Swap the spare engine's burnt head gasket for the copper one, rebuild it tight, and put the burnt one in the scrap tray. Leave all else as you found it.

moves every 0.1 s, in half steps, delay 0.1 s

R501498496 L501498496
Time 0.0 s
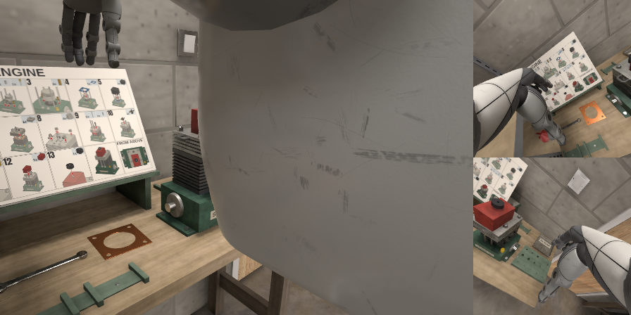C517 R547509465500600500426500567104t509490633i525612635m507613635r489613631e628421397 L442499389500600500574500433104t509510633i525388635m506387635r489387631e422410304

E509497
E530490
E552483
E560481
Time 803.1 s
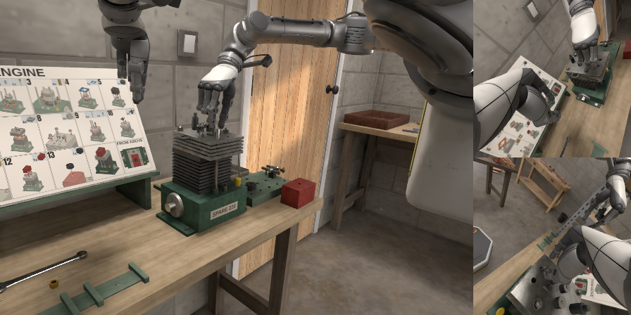C517 R492532434496600493452492413013t515530634i516572635m507546580r489543571e588473481 L455515400500600500519500402014t515469634i516426636m507453580r489457571e456438290

R515418522503500500500t500501500i500499500e516462499
R533436546504500499500e528470504
R548460573507500496500e541480508
R554480589506500494500e544496511
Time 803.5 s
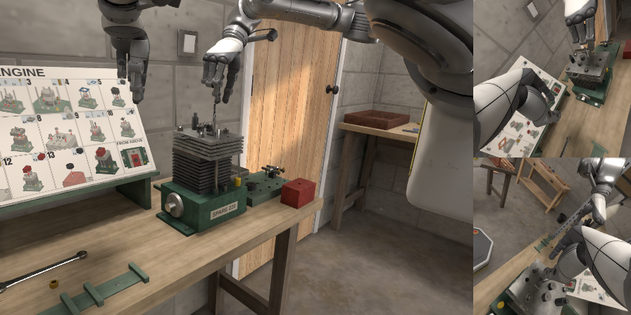C517 R495517439496600495452494413011t515531634i516571635m507547580r489543571e592464481 L455515400500600500519500402014t515469634i516426636m507453580r489457571e456438290

R551490592506500494500e539500510
R544506593e532506508
R537522594504500496500
R526538594
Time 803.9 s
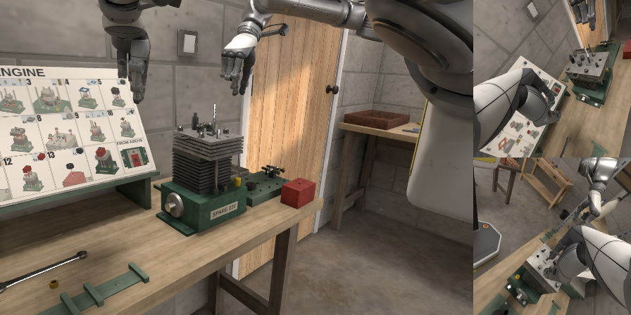C517 R505515458499600499452498413012t515531634i516571635m507547580r489543571e602463484 L455515400500600500519500402014t515469634i516426636m507453580r489457571e456438290

R519548592
R513556589
R510560587
R506566579500500500500e472540499
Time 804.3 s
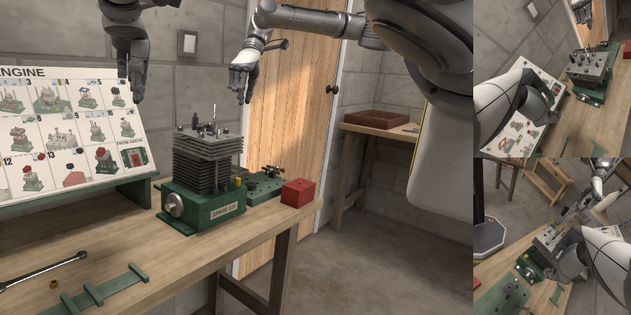C517 R510524478500600499451499413012t515531634i516571635m507547580r489543571e604470485 L455515400500600500519500402014t515469634i516426636m507453580r489457571e456438290

R501574571497500503500e466546496
R493580556496500504500e458554493
R490582545494500506500e455558490
R489566529496500504500
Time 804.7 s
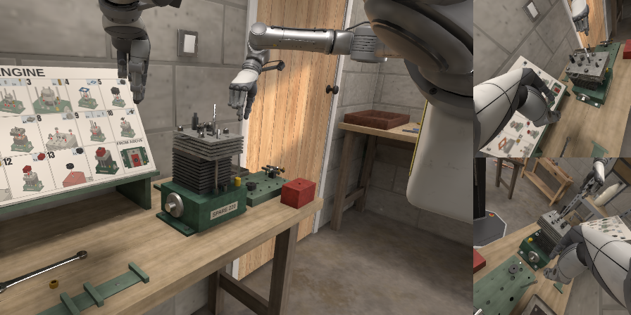C517 R510539494498600496452496413012t515531634i516571635m507547580r489543571e598480485 L455515400500600500519500402014t515469634i516426636m507453580r489457571e456438290

R491546517497500503500
R496522507
hold
hold
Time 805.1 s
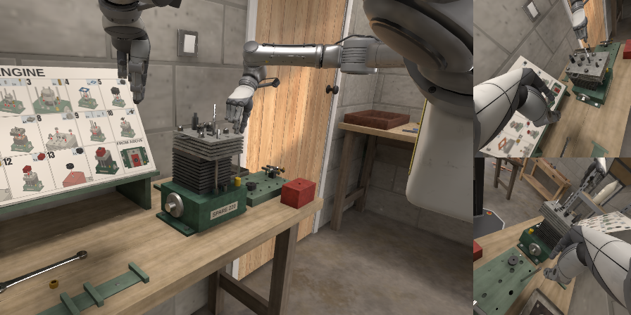C517 R507550498496600493452492413012t515531634i516571635m507547580r489543571e592487483 L455515400500600500519500402014t515469634i516426636m507453580r489457571e456437290

R503498497
hold
hold
hold
hold
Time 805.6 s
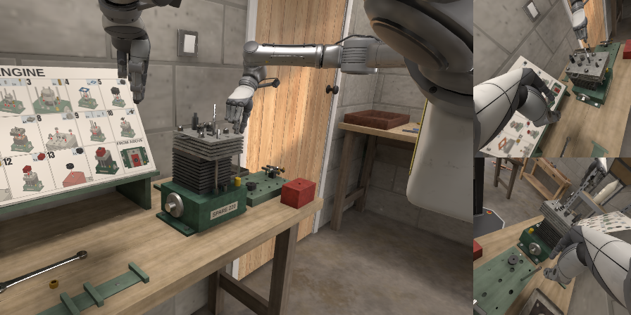C517 R507550498496600493452492413012t515531634i516571635m507547580r489543571e593487483 L455515400500600500519500402014t515469634i516426636m507453580r489457571e456437290

R500498497
hold
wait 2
R506516497
R510532496
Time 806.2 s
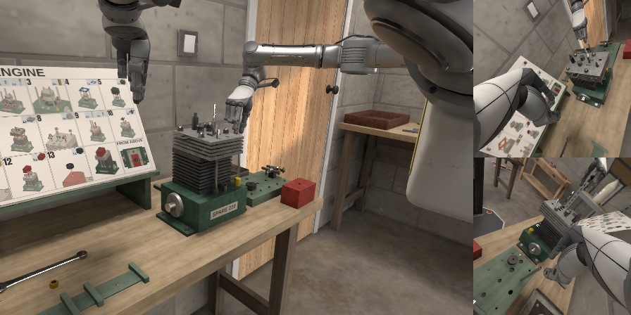C517 R507550498496600493452492413012t515531634i516571635m507547580r489543571e592487483 L455515400500600500519500402014t515469634i516426636m507453580r489457571e456437290

R509538497
R504530499
R503526497
R503522497
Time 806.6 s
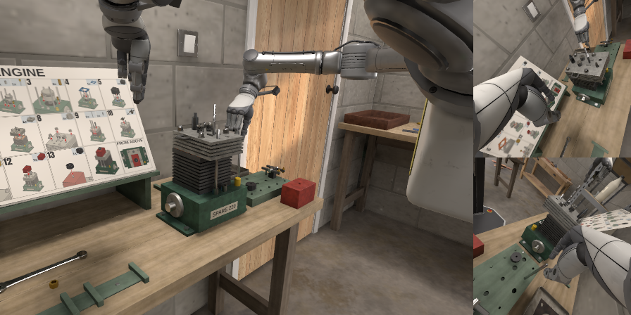C517 R508557498496600493452492413012t515531634i516571635m507547580r489543571e593491483 L455515400500600500519500402014t515469634i516426636m507453580r489457571e456437290

R503512497
hold
R501498499
hold
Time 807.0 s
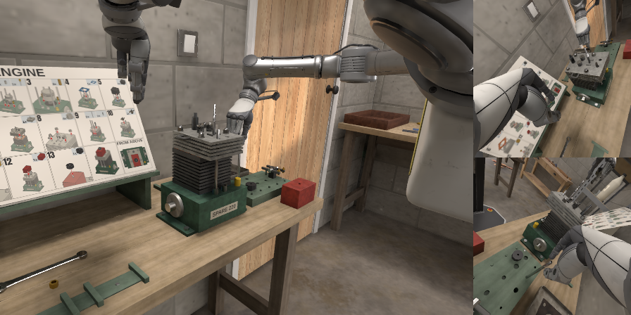C517 R508561498496600493452492413012t515531634i516571635m507547580r489543571e593493483 L455515400500600500519500402014t515469634i516426636m507453580r489457571e456437290

hold
R503498497500502500500t500501500i500498500
R503498497500504500500t500504500i500495500
R501498499500502500500i500495500
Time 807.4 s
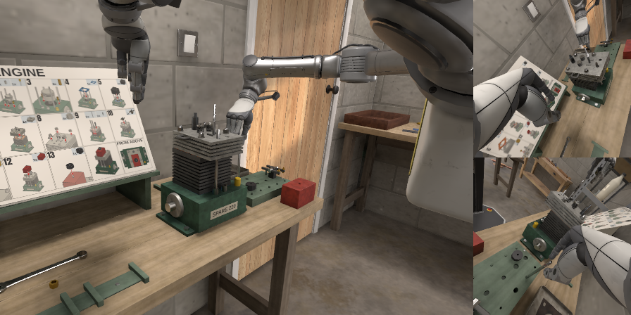C517 R508561498496600493451492413011t515532634i516570636m507547580r489543571e593493483 L455515400500600500519500402014t515469634i516426636m507453580r489457571e456437290

R501498499500498500500t501504500i501494500
Rt501504500i501495500
R503496497500502500500i501494500
Rt500503500i500495500
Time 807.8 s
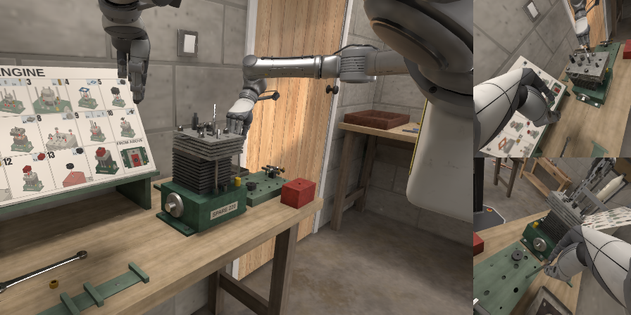C517 R508561498496600493451492413002t516537634i517563636m507547580r489543571e592493483 L455515400500600500519500402014t515469634i516426636m507453580r489457571e456437290

R503498497501498501500t500503500i500494500
Rt501504500
R501498499500498500500t500503499i501495498
Rt501507497i502491496m500500498r500500498
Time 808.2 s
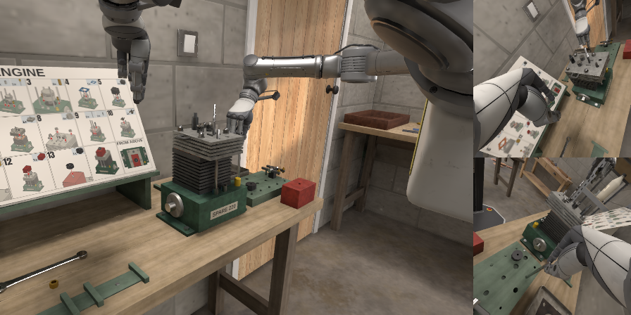C517 R508560498496600494452492413000t517539635i517559637m507547580r489543571e593493483 L455515400500600500519500402014t515469634i516426636m507453580r489457571e456437290

Rt501511496i502488495m500500496r500500497
Rt501511497i502489496r500500497
R504498496t501511497m500500497r500500497
Rt501511497m500500497r500500497
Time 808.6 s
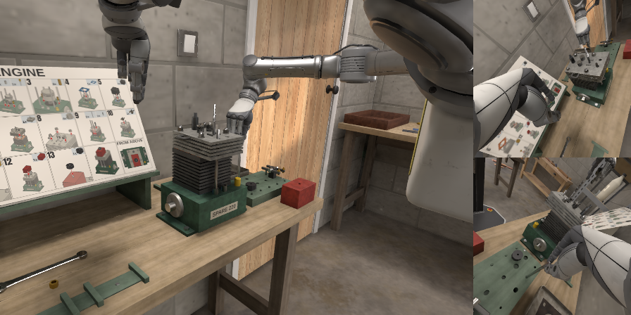C517 R508560498496600493452492413000t517539634i518558636m507547576r489543568e593493483 L455515400500600500519500402014t515469634i516426636m507453580r489457571e456437290

R503498494t501510497m500500497r500500497
R504496493t501510497m500500497r500501497
Rt501510497m500500497r500501497
R506498494e492498500
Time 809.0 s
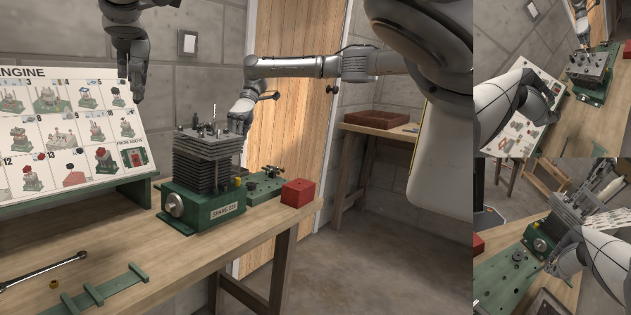C517 R509560497496600493452492413000t517540634i518558636m507547572r489544564e594493483 L455515400500600500519500402014t515469634i516426636m507453580r489457571e456437290

R503498494t501510497m500500497r500501498e490498498
Re492498497 L501498499
hold
Rt501510497m500501498r500501499
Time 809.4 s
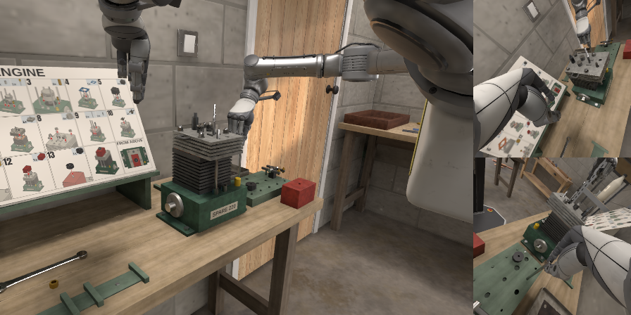C517 R509560497496600493452492413000t517540634i518558636m507547569r489545561e594492483 L455515400500600500519500402014t515469634i516426636m507453580r489457571e456437290

hold
R501492499500504500500
R501486499500508500500
R504476499500512500500
R504466499500518500500
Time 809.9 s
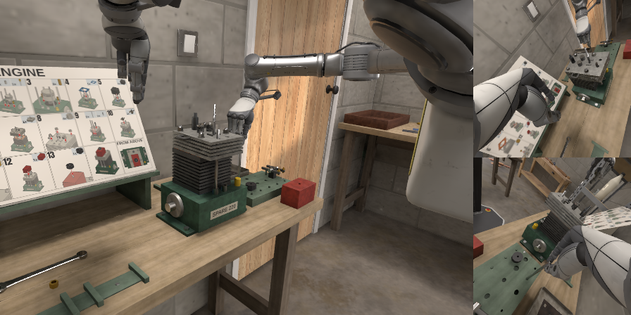C517 R509559497496600493449492414000t517540634i518558636m507549567r489546561e595492484 L455515400500600500519500402014t515469634i516426636m507453580r489457571e456437290

R503456497500522500500
R503448497499526501500
R503438497500532503500
R503430497501536501500e542450507
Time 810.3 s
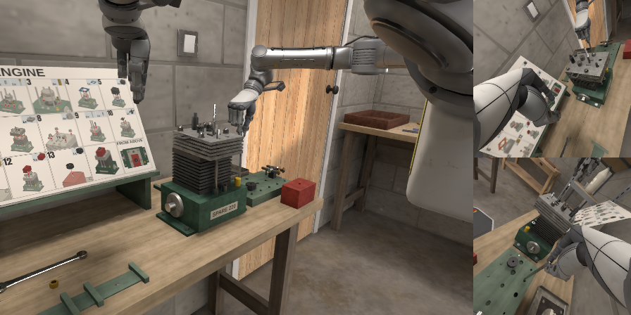C517 R509551497495600494437492423000t517540634i518558636m507549567r489546561e602486486 L455515400500600500519500402014t515469634i516426636m507453580r489457571e456437290

R503424497500536500500e538444502
R503420497499538501500e537448501
R502416496499538501500e534446498
R503414497499536501500e531446495
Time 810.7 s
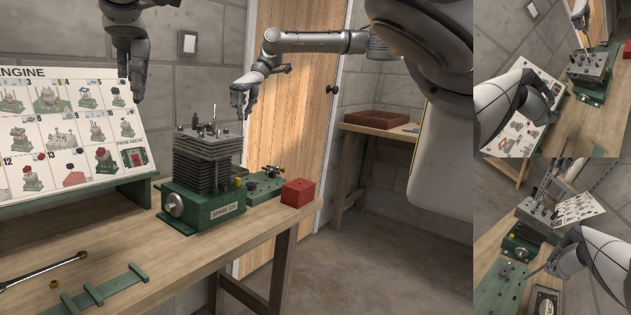C517 R509536497494600496418493443000t517540634i518558636m507549567r489546561e613475487 L455515400500600500519500402014t515469634i516426636m507453580r489457571e456437290

R502412496500536500500e530444491
R503416494500536500500e526446489
R503418489500536500500e524446488
R503420486501538501500e523448486
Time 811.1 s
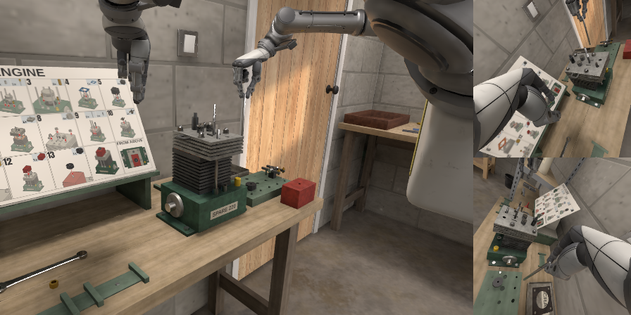C517 R509518497493600497406492467000t517540634i518558636m507549567r489546561e620462485 L455515400500600500519500402014t515469634i516426636m507453580r489457571e456438290

R505428479501538501500e522450485
R505434470499536501500
R505442462499536501500
R507452455500538500500
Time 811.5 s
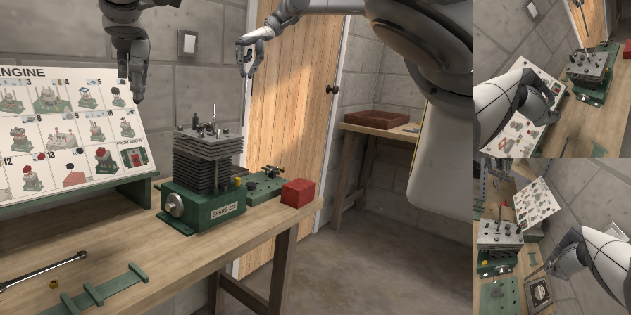C517 R510503493492600500401492493000t517540634i518558636m507549567r489546561e626451482 L455515400500600500519500402014t515469634i516426636m507453580r489457571e456437290

R506464448500538500500
R504474441500538500500
R503484434500538500500
R502492429500538500500
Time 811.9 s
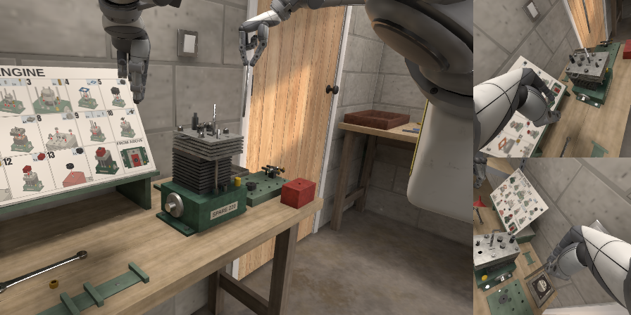C517 R511495482492600502403492521000t517540634i518558636m507549567r489546561e629445479 L455515400500600500519500402014t515469634i516426636m507453580r489457571e456438290

R498496428499536501500
R494498426497536500500e455478493
R489498425499538499500e439470488
R486498427500538500500
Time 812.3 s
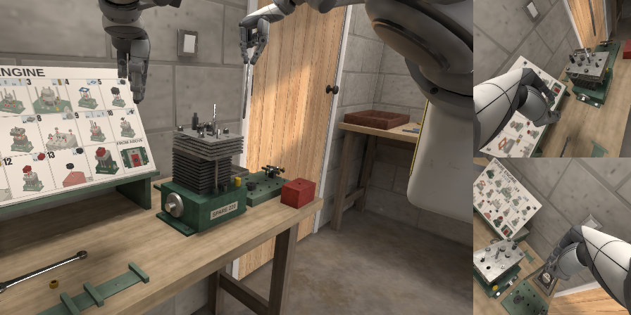C517 R510494468492600504412491547000t517540634i518558636m507549567r489546561e624441478 L455515400500600500519500402014t515469634i516426636m507453580r489457571e456438290

R483498433500536500500
R482498437499536499500
R479500443499538499500
R479498448501538499500
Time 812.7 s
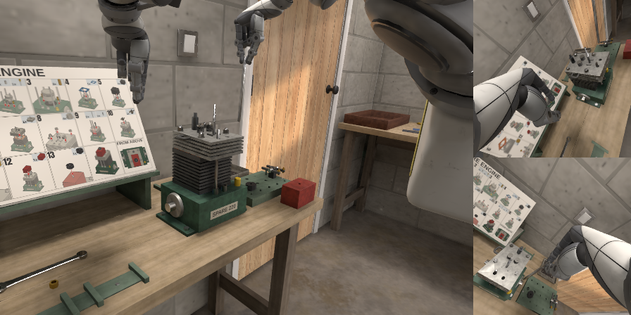C517 R507494454493600505428492569000t517540634i518558636m507549567r489546561e609435474 L455515400500600500519500402014t515469634i516426636m507453580r489457571e456438290

R480498456501538499500
R481498463500536500500e423474460
R482498470500536500500
R486498477500538500500
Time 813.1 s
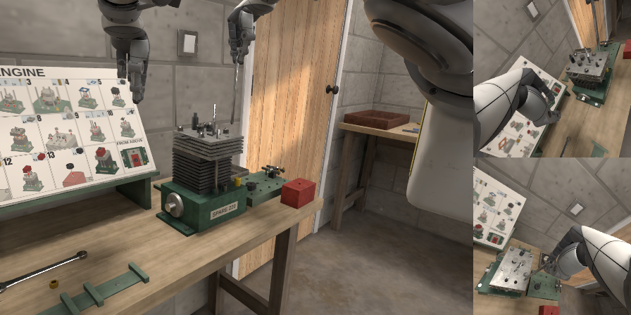C517 R502494445495600507450492586000t517540634i518558636m507549567r489546561e593429467 L455515400500600500519500402014t515469634i516426636m507453580r489457571e456437290

R489500483500538500500
R492502488500536500500
R496506493500532500500
R500512494500528500500
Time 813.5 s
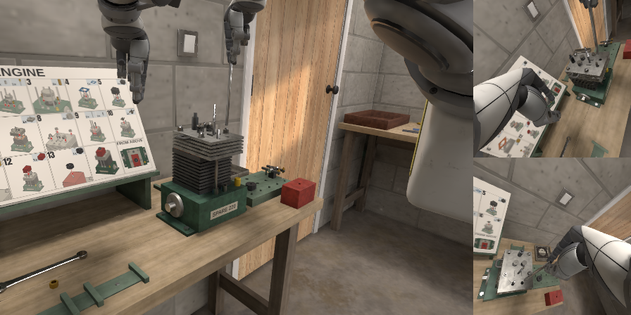C517 R499495441497600508475492596000t517540634i518558636m507549567r489546561e581426460 L455515400500600500519500402014t515469634i516426636m507453580r489457571e456437290

R502518496501524499500
R501520499501520499500
R503516500500516500500
R503510500500510500500
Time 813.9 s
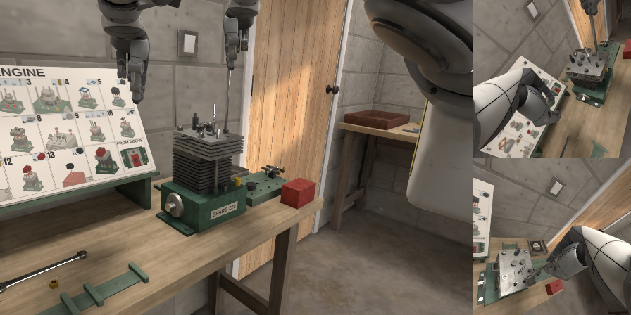C517 R498498440499600508493492599000t517540634i518558636m507549567r489546561e574427456 L455515400500600500519500402014t515469634i516426636m507453580r489457571e456437290

R504504502500506500500
hold
hold
hold
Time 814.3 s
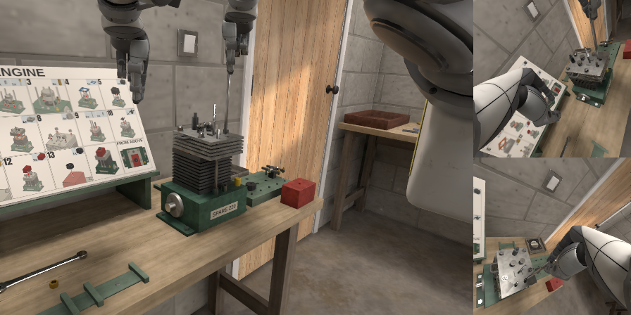C517 R498500440499600508498492600000t517540634i518558636m507549567r489546561e573428456 L455515400500600500519500402014t515469634i516426636m507453580r489457571e456437290

hold
hold
hold
hold
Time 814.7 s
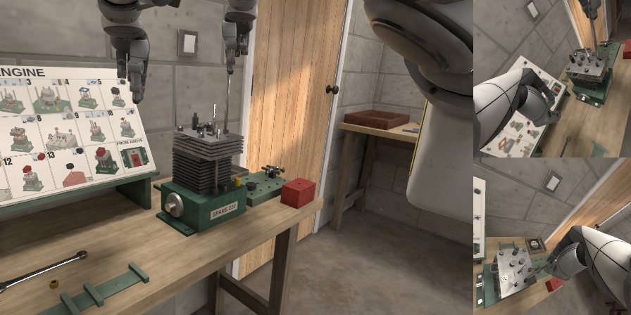C517 R498500440500600508498492600000t517540634i518558636m507549567r489546561e573428456 L455515400500600500519500402014t515469634i516426636m507453580r489457571e456437290

R506498500
hold
hold
R503498500
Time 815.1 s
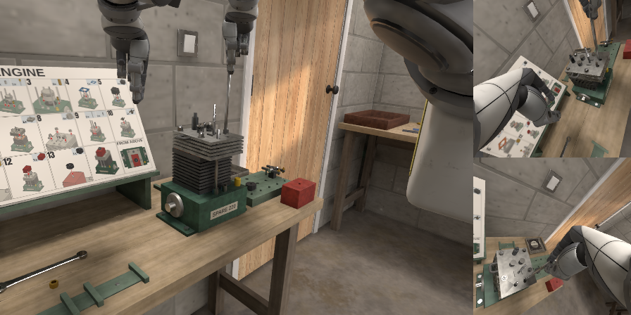C517 R499500440499600508498492600000t517540634i518558636m507549567r489546561e573428456 L455515400500600500519500402014t515469634i516426636m507453580r489457571e456437290

hold
R510500502
R516502502t503510497
R514502500
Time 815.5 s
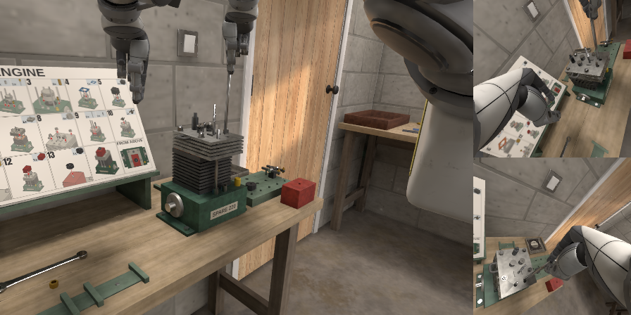C517 R499500440500600508498492600000t517540634i518558636m507549567r489546561e573428456 L455515400500600500519500402014t515469634i516426636m507453580r489457571e456437290

hold
R503502500e497500497
R503504500t503510497
Rt503510497
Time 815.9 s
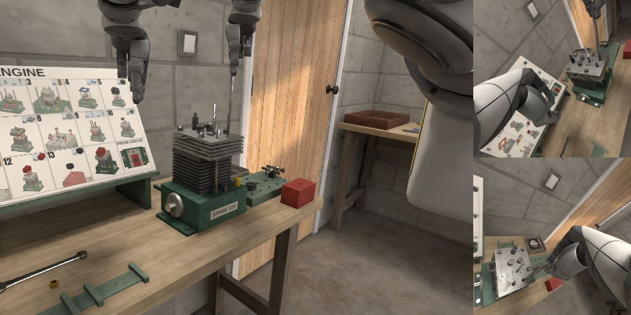C517 R500501440499600508498492600000t517540634i518558636m507549567r489546561e574428456 L455515400500600500519500402014t515469634i516426636m507453580r489457571e456438290

R504502502t503510497
Rt503510497
Rt503510497
Rt503510497
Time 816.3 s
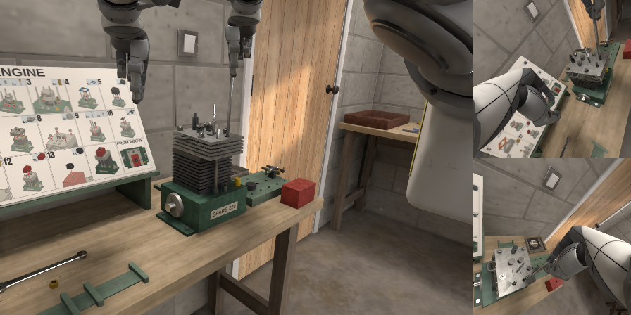C517 R500502441499600508498492600000t517540634i518558636m507549567r489546561e574428456 L455515400500600500519500402014t515469634i516426636m507453580r489457571e456438290

Rt503510497
Rt503510497
Rt503510497
R504498499t503510497
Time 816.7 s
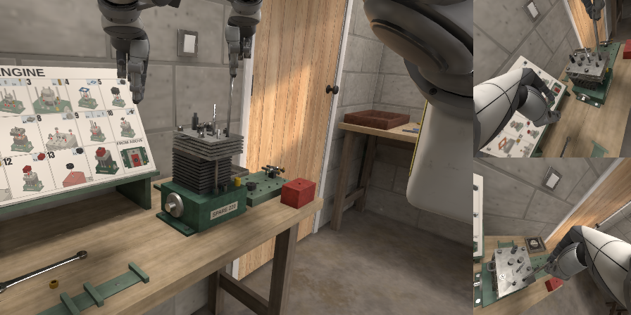C517 R500502441499600508498492600000t517540634i518558636m507549567r489546561e574428456 L455515400500600500519500402014t515469634i516426636m507453580r489457571e456438290

Rt503510497
R503500500t503510497
R503500500t504510497
Rt504510497
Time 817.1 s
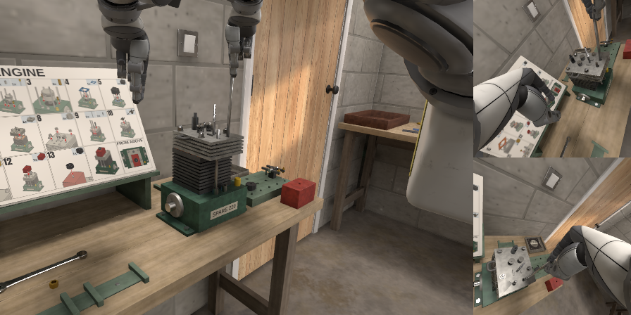C517 R500502440499600508498492600000t517540634i518558636m507549567r489546561e574428456 L455515400500600500519500402014t515469634i516426636m507453580r489457571e456438290

Rt504510497
Rt504510497
Rt504510497
Rt504510497
Rt504510497
R503500500t504510497
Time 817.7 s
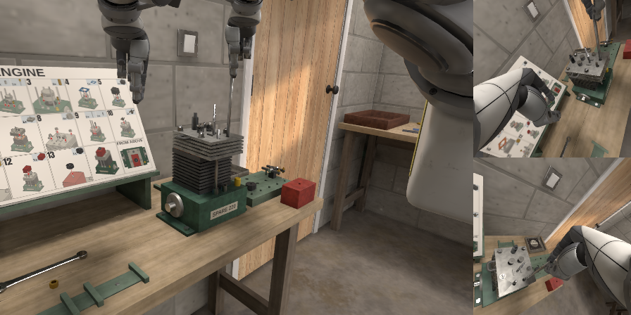C517 R500502440499600508498492600000t517540634i518558636m507549567r489546561e574428456 L455515400500600500519500402014t515469634i516426636m507453580r489457571e456438290

Rt504510497
R503500500t504510497
Rt504510497
Rt504510497
Rt504510497
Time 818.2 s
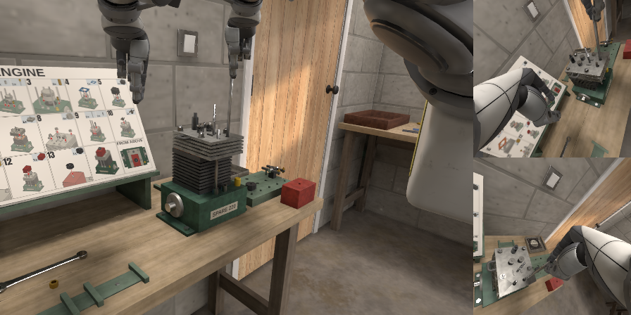C517 R500502441499600508498492600000t517540634i518558636m507549567r489546561e573428456 L455515400500600500519500402014t515469634i516426636m507453580r489457571e456438290

Rt504510497
Rt504510497i501489496
R504502499t504510497
R503518500t504510497
R501534501t504510497
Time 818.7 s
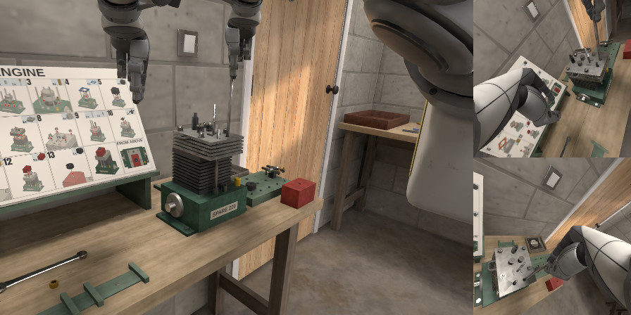C517 R500503440499600508498492600000t517540634i518558636m507549567r489546561e573428456 L455515400500600500519500402014t515469634i516426636m507453580r489457571e456438290

R501544501t504510497
R500548500t504510497
R500548500t504510497
R500548500t504510497
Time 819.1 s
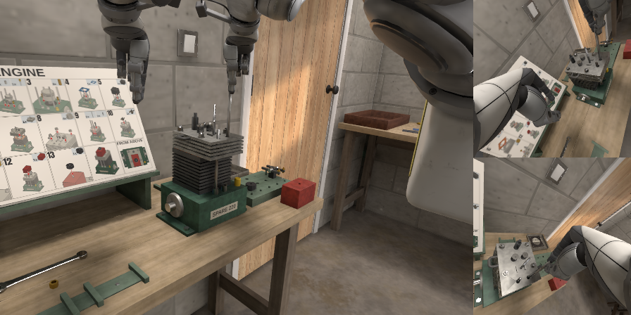C517 R500513441500600508498492600000t517540634i518558636m507549567r489546561e570433458 L455515400500600500519500402014t515469634i516426636m507453580r489457571e456438290

R499546501t504510497
R501546501t504510497e482526504
R501542501t504510497
R500538500t504510497
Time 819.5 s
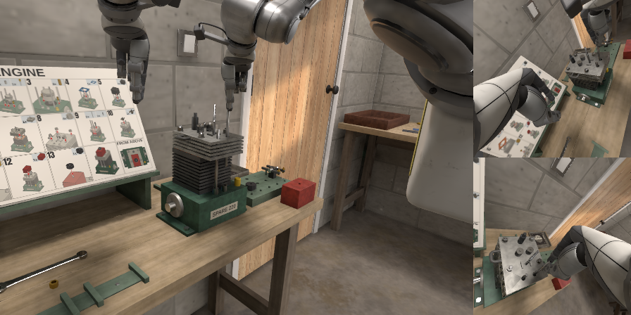C517 R499523441500600508498492600000t517540634i518558636m507549567r489546561e566439459 L455515400500600500519500402014t515469634i516426636m507453580r489457571e456437290

R501530501t504510497
R503522500t504510497
R504518499t504510497
R503518500t504510497
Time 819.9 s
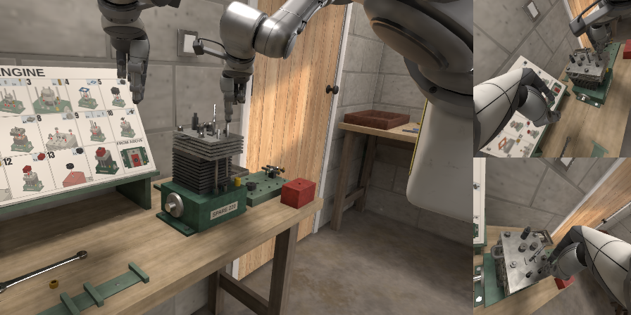C517 R499530441500600508498492600000t517540634i518558636m507549567r489546561e564443459 L455515400500600500519500402014t515469634i516426636m507453580r489457571e456437290

R503518500t504510497
R503518500t504510497
R503512500t504510497
R503506500t504510497
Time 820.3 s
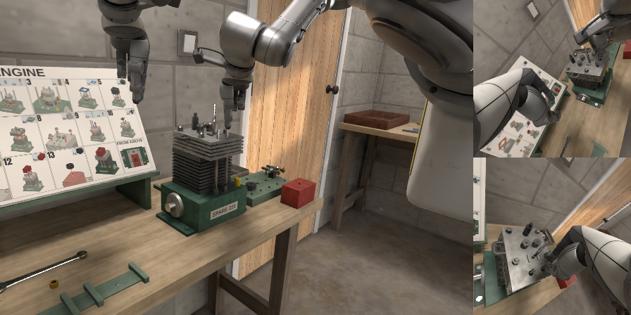C517 R499534441500600508498492600000t517540634i518558636m507549567r489546561e563446460 L455515400500600500519500402014t515469634i516426636m507453580r489457571e456437290

R503504500t504510497
Rt504510497
R503502500t504510497
R503502500t504510497
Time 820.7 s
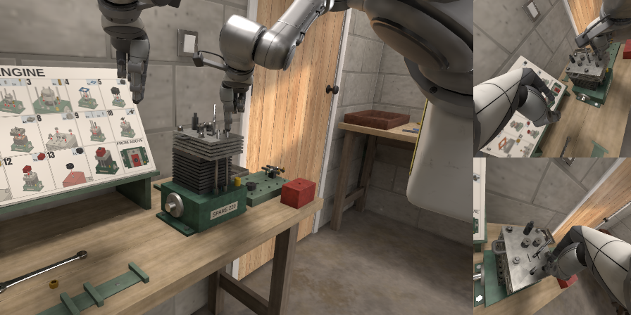C517 R499535441500600508498492600000t517540634i518558636m507549567r489546561e562447460 L455515400500600500519500402014t515469634i516426636m507453580r489457571e456437290

Rt504510497
Rt504510497
Rt504510497
Rt504510497
Rt504510497
Rt504510497
R503500500t504510497
R503494500t504510497
R503488500t504510497
R504488499t504510497
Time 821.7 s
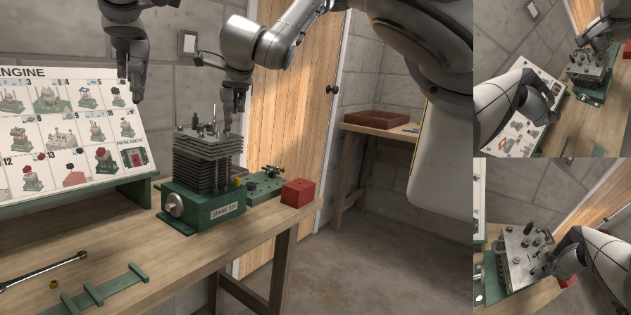C517 R499534441499600508498492600000t517540634i518558636m507549567r489546561e562447460 L455515400500600500519500402014t515469634i516426636m507453580r489457571e456437290

R506494497t504510497
R506498497t504510497
R504500499t504510497
R503502500t504510497
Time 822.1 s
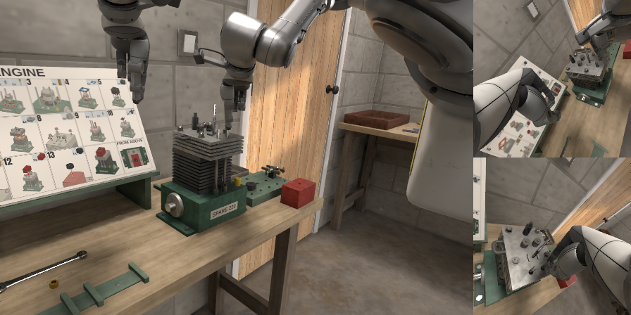C517 R499534441499600508498492600000t517540634i518558636m507549567r489546561e563446460 L455515400500600500519500402014t515469634i516426636m507453580r489457571e456437290

R503504500t504510497
R503504500t504510497
R503502500t504510497
R503502500t504510497
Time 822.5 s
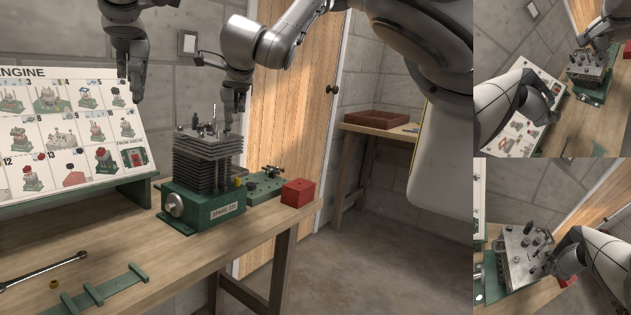C517 R499535441500600508498492600000t517540634i518558636m507549567r489546561e562447460 L455515400500600500519500402014t515469634i516426636m507453580r489457571e456437290

R503502500t504510497
Rt504510497
Rt504510497
Rt504510497
Rt504510497
Rt504510497
Rt504510497
Rt504510497
R503500500t504510497
R504502499t504510497
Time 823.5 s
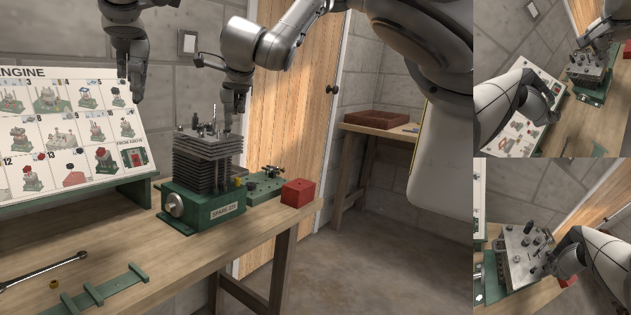C517 R499535441499600508498492600000t517540634i518558636m507549567r489546561e562448460 L455515400500600500519500402014t515469634i516426636m507453580r489457571e456437290

R504502499t504510497
R503500500t504510497
Rt503510497
Rt503510497
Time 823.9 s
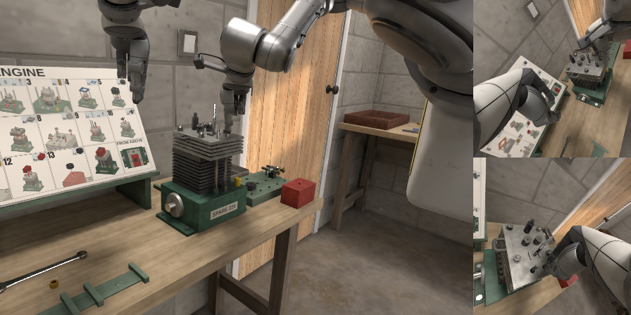C517 R499536441499600508498492600000t517540634i518558636m507549567r489546561e562448460 L455515400500600500519500402014t515469634i516426636m507453580r489457571e456437290

Rt503510497
Rt503510497
Rt503510497
R503502500t503510497
R503506500t503510497
R503506500t503510497
R503504500t503510497
